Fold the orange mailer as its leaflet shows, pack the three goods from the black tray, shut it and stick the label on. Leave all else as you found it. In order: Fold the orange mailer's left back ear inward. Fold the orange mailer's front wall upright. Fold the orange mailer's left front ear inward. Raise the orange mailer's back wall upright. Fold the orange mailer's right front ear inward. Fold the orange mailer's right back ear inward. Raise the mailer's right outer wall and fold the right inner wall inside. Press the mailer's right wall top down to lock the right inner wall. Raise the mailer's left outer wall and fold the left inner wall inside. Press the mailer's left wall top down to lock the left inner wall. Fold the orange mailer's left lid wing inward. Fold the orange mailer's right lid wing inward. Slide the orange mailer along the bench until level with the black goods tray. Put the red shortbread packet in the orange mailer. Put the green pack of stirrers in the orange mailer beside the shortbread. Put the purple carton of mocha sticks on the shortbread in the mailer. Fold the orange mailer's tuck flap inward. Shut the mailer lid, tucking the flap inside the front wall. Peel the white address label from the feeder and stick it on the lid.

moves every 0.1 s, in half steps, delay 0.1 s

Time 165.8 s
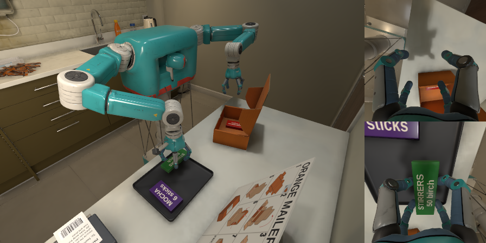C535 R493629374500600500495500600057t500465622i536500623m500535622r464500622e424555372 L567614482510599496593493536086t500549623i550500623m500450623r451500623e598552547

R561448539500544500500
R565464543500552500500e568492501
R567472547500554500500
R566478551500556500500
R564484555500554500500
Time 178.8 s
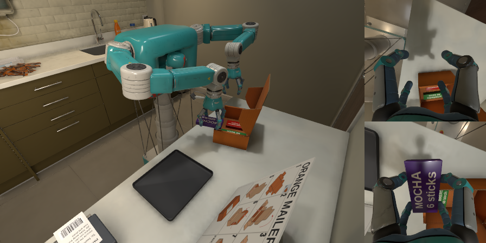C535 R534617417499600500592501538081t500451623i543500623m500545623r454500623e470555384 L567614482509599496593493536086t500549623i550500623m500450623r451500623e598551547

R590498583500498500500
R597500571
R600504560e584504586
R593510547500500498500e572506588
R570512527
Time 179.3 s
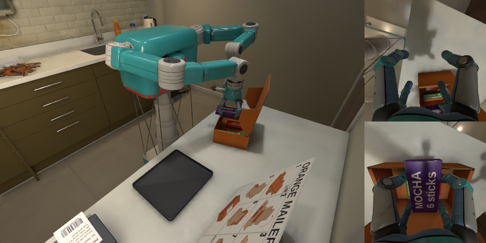C535 R559619435499600500592501539080t500451623i543500623m500545623r454500623e494558407 L567614482509599496593493536086t500549623i550500623m500450623r451500623e598552547

R543510509
R518508499
hold
hold
R498496500
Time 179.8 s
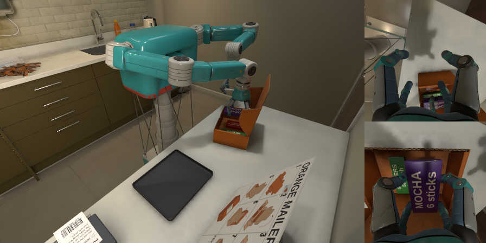C535 R565621436500600500592500539080t500451623i543500623m500545623r454500623e498559413 L567614482509599496593493536086t500549623i550500623m500450623r451500623e598551547

hold
R500506502
R500516502
R498530502
R498542500
R500548502
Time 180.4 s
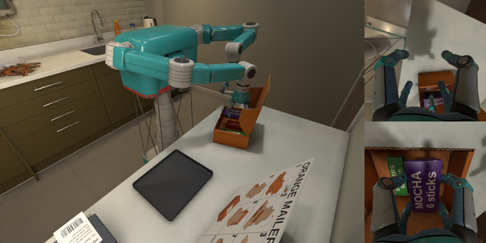C535 R566626436500600500592500539080t500451623i543500623m500545623r454500623e498563414 L567614482509599496593493536086t500549623i550500623m500450623r451500623e598551547

R500546502
R500534502
R498522502
R498508502
hold
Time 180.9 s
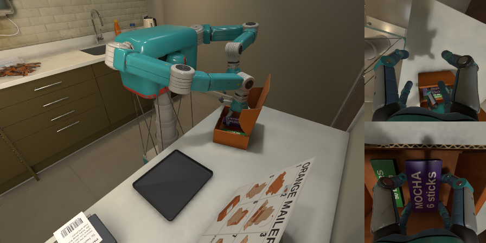C535 R566637437499600500592501539080t500451623i543500623m500545623r454500623e498569416 L567614482509599496593493536086t500549623i550500623m500450623r451500623e598551547

hold
R498498500t500503500i495501500m499494500r507501500
Rt500501500i499500500m500499500r500500501
Rt500498500i501500500m500501500r499500500
Rt500497500i503500500m500503500r498500500
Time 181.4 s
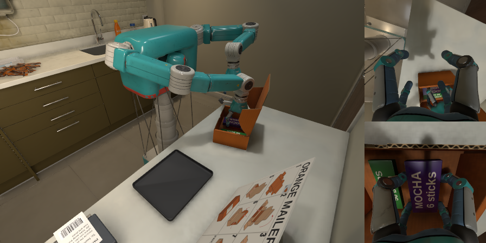C535 R566637436500600500592500539083t500450623i544500623m500546623r452500624e498569416 L567614482509599496593493536086t500549623i550500623m500450623r451500623e598551547

Rt500496500i504500500m500504500r497500500
Rt500492500i512500500m500510500r492500500
Rt500494500m500509500r492500500
Rt500499500r495500500
hold
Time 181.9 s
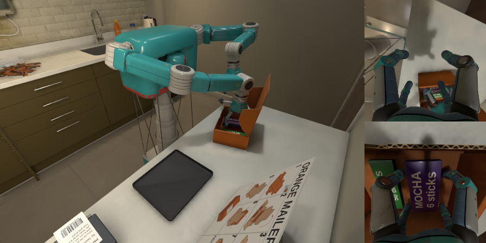C535 R566637436500600500592500539100t500443623i556500624m500556624r444500624e498569416 L567614482509599496593493536086t500549623i550500623m500450623r451500623e598551547

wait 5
R500490502
R500480502
R498462500
R498446500
R498450502e503468492
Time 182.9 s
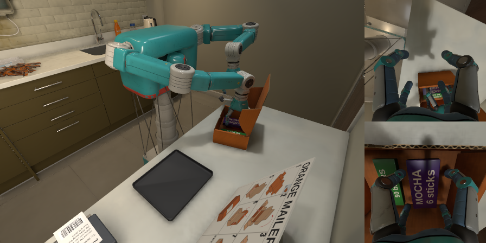C535 R566631436500600500592500539099t500444623i556500623m500557623r444500624e498565414 L567614482509599496593493536086t500549623i550500623m500450623r451500623e598551547

R498474502
hold
hold
R498484498t500505500i497500500m500497500r503500500 Lt500497500i496500500m500504500r504500500
R494468496498500496500t500513500i489500500m500489500r510500500 Lt500489500i488500500m500512500r512500500
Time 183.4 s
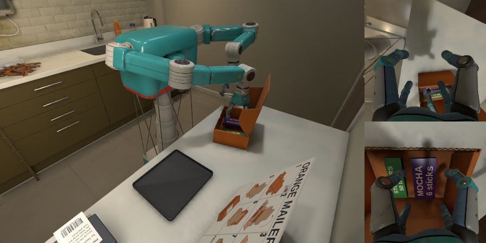C535 R566626436500600500592500539099t500444623i556500623m500556623r444500624e498562413 L567614482510599496593493536086t500549623i550500623m500450623r451500623e598552547

R491444491497500492500i489500500m500489500r510500500 Li488500500m500512500
R487424487495500490500i489500500m500489500r511500500 Lt500489500i488500500m500512500r512500500
R485412485495500488500i489500500m500489500r511500500 Lt500488500i488500500m500512500r512500500
R485406485495500488500t500502500i488500500m500488500r511500500 L498498500t500488500i488500500m500512500r513500500
R487402483495500488500t500505500i488500500m500488500r512500500e476442472 L498498494t500487500i488500500m500513500r513500500e502502498
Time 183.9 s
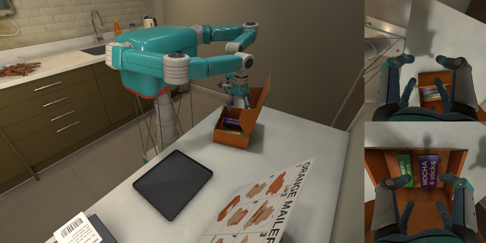C535 R563609433509600496592494539071t500457623i541500624m500541624r459500624e492551404 L567614482509599496593493536052t500532623i533500623m500467623r467500624e598552547

R489404481495500488500t500512500i487500500m500487500r513500500e478444478 L497500488t500496499i494500498m500506498r507500498
R491404481495500488500t500512500i487500500m500487500r513500500e475444482 L494502475t500486495i480500492m500520492r520500492
R494406479495500488500t500513499i494500499m500494499r507500499e477450486 L491506463500498500500t500498499i497500499m500503499r504500499
R506408474495500488500t500511499i494500499m500494499r507500499 L489508453t500489496i486500495m500514495r514500494
R524416470495500488500t500507498i489500496m500488496r512500496 L490508445500498502500t500504503i505500504m500495504r493500504
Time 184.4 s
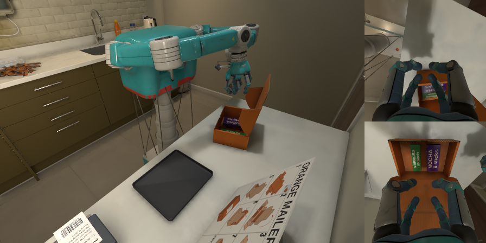C535 R562583427521598492590484540040t500472623i525500623m500525623r474500623e486537400 L565615475509599496593493537023t500519621i517500620m500483620r484500620e597554539

R545430465495500488500t500502500i497500500m500497500r503500500 L490508443500498502500t500496499i494500498m500506498r506500498
R561448462493500487500t500505498i493500497m500493497r507500497 L490508445500498500500t500506503i507500504m500493504r491500504
R573466463493500487500t500515494i482500491m500483491r518500491 L490508451500498500500m500494502
R573480467495500488500t500501500i499500500m500499500r501500500 L491508457500498500500
R554490478497500490500t500504499i493500498m500493498r507500498 L494504471500498500500i503500501
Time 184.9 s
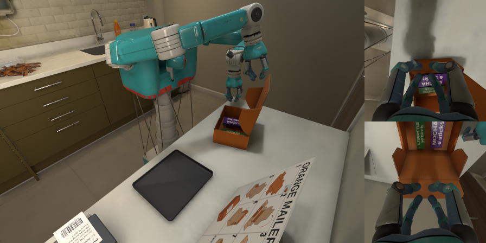C535 R577569417531594487588476541011t500486619i510500618m500510617r490500618e493533409 L563618461508600497592494538027t500521623i519500623m500480623r480500623e593557525

R533494486t500493504i512500506m500512506r488500506 L495500484
R515496493i510500504m500510504r490500504 L496498494
R504496500498500498500
Rt500498501
hold
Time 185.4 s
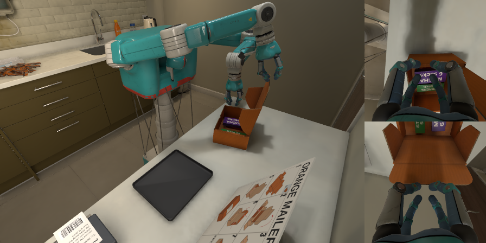C535 R584568414535593485587474541028t500479623i520500623m500521623r480500623e495534413 L563619457508600497592494539031t500522624i521500623m500478623r478500623e592557523

R498500502 L498498500
R498516502504500506500 L500504500
R498534500505500512500 L500510500500500502500
R496548502507500515500 L500520502
R494552504507500517500 L500530502502500502500
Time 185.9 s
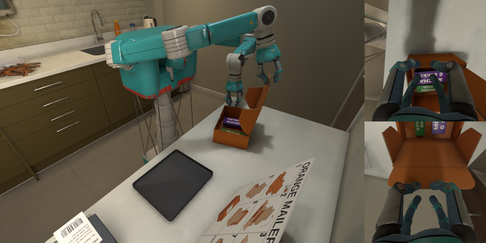C535 R584573414529595488589478541030t500479623i521500623m500522623r479500623e497537416 L563621457507600497592495539031t500522624i521500623m500478623r478500623e592559523

R494548504505500514500 L498534500502500502500
R494542504505500512500 L500532500502500504500
R496530504503500510500 L500524500
R498518504502500506500 L500514500
hold
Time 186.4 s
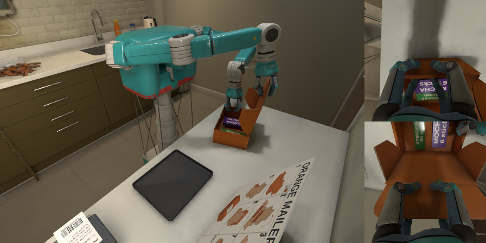C535 R582585415518598492591487540030t500479623i521500623m500522623r479500623e501543421 L563629457505600498592496539031t500522624i521500623m500478623r478500623e591564523

R496500500 L498500502
hold
hold
Rt500505500i496500500m500496500r504500500 Lt500495500i495500500m500504500r504500500
Rr505500500 Lt500494500i494500500r505500500
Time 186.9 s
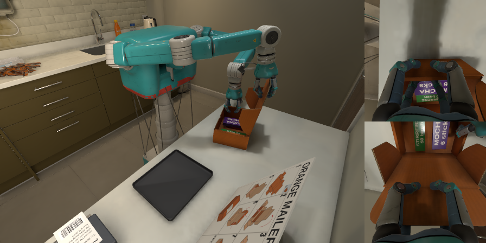C535 R582586415517598492591487540029t500479623i521500623m500522623r479500623e501543421 L563630457505600498592496539030t500522624i521500623m500478623r478500623e591564523

Rt500506500i495500500m500495500r505500500 Lt500494500i494500500m500505500r505500500
Rt500506500i495500500m500495500r505500500 Lt500494500i494500500m500505500r505500500
Rt500506500i495500500m500495500r505500500 Lt500494499i494500499m500505500r501500499
Rt500506500i495500500m500495500r505500500 Lt500494500i494500500m500505500
R500496502t500506500i495500500m500495500r506500500 Lt500495498i492500497m500507497r508500497
